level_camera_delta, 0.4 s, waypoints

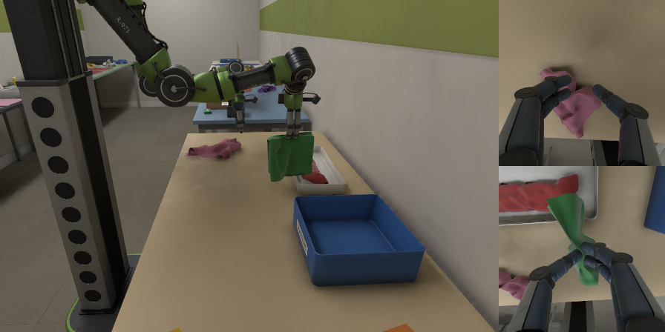R 136 322 989, 1 100 0, 5 0 -100, 0, tips 0 -8 145, 12 7 147, -12 9 147. L -37 403 1326, 9 100 0, 5 0 -100, 30, tips 0 24 146, 12 -23 147, -12 -23 147. Base. Camera 524, 0 40 91, 100 0 0

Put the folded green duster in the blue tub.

R499499501500500500500t500529483i500477487m500477488 L499500501500500500501t500500500i500500500m500500500 B530453500
